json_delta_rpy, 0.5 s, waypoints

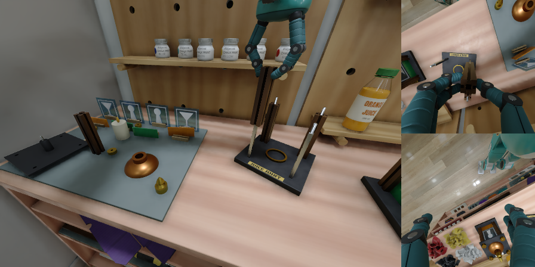R 269 -327 386, 0 0 -100, 0 100 0, 126, tips 0 -75 146, 12 74 147, -12 74 147. L 520 201 266, -1 -4 -100, -4 100 -4, 20, tips 0 20 145, 12 -17 147, -12 -18 146. Base. Head 45 32. Camera 171 63 319, 60 60 -53, 71 -71 0

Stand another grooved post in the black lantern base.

{"right": {"position": {"x": 0.1, "y": 0.1, "z": 0.0}}, "left": {"position": {"x": 0.1, "y": 0.0, "z": -73.2}, "grip": 0.04, "thumb": {"thumb_x": 0.0, "thumb_y": -12.9, "thumb_z": -5.4}, "index": {"index_x": 0.0, "index_y": 10.9, "index_z": -3.9}, "middle": {"middle_x": 0.0, "middle_y": 9.6, "middle_z": -3.5}}, "base": {"forward": 0.0, "left": -0.1, "turn_left": 0.0}, "head": {"pan": -0.1, "tilt": 0.0}}
